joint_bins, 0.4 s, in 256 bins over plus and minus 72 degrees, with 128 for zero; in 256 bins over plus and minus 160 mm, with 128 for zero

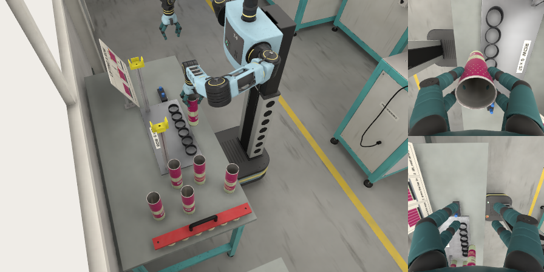R joints 71 107 -73 129 -86 86 22, 314 -418 1071, 0 0 -100, -100 0 0, 59, tips 19 -38 131, 19 38 131, -19 38 131, -19 -38 131. L joints 97 25 -113 118 -94 70 93, 347 43 977, -1 1 -100, 100 0 -1, 38, tips 19 27 130, 19 -27 131, -19 -28 131, -19 27 131. Torso joints 798. Base. Camera 653 1019 2079, -21 -55 -81, -94 35 0

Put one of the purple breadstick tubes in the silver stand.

128 128 128 128 128 128 128 136 128 128 128 128 128 128 128 128 128 128 128 128 122 99 135 91 136 133 120 52 128 128 128 128 128 128 128 128 128 128 128 128 128 128 128 128
